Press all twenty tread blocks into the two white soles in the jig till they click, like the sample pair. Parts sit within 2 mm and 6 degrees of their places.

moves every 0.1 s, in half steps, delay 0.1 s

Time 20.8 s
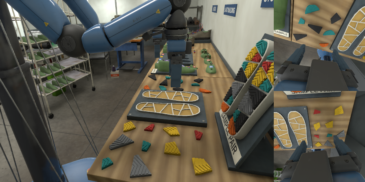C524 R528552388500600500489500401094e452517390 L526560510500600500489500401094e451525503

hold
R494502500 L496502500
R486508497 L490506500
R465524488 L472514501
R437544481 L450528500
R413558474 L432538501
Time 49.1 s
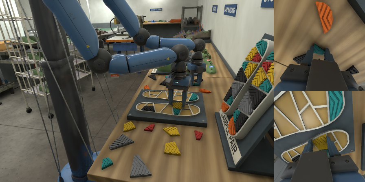C524 R541599432500600500591500458048e462541420 L582606504500600500403500477038e504533513

R492534497
R491542495
L506500497
L506496497
R494530497 L506486497
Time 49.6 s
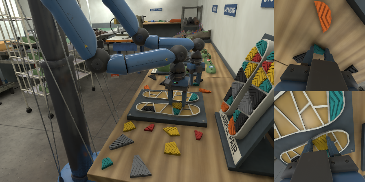C524 R541600432503600501591498458048e462541420 L582605504501600500403501477038e504533513

R496520498 L506476497
R498510498 L504470498
R498500500498502504510 L502472500
R500498500498502504507 L500480500
L500488500
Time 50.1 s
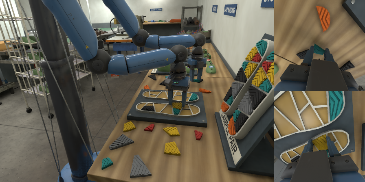C524 R541600432501600500590499457048e462541420 L582598504500600500403500477038e503534513

R498498500
R498498500500500502500
hold
hold
hold
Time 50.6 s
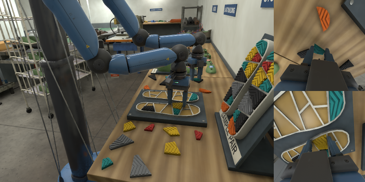C524 R541599432500600500591500458055e462541420 L582598504500600500403500477038e503534513

hold
R500492500 L493492495500508500500
R498484496500504500506 L487486485500520500500
R494482480500516500500 L471484465500544500500
R486484459500532500500 L452486444500570500500
R480490438500550500500 L441490431500586500500
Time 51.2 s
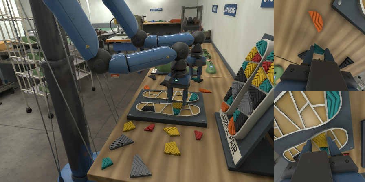C524 R541597431500600500588500453055e461541419 L579595500500600500400500495038e500536512

R474496422500562500500 L436496424500594500500
R472500414500568500500 L434500422500596502500
R474502414500570500500 L434500424500596502500
R476504420500566500500 L439502429498592500500
R477506426498562500500 L444504435498584500500
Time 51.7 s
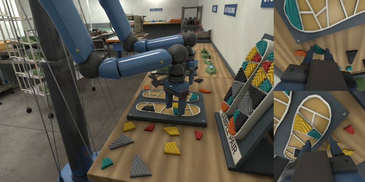C524 R533596407500600501541500409061e453544413 L560594477500600501440500580038e485542507

R480514436498552500500 L452504444500572500500
R483522449500540500500 L462504455500558500500
R489526465500528500500 L473506468500540502500
R494524478500518500500 L484508481500524502500
R497520490498510500500 L493506491498512500500
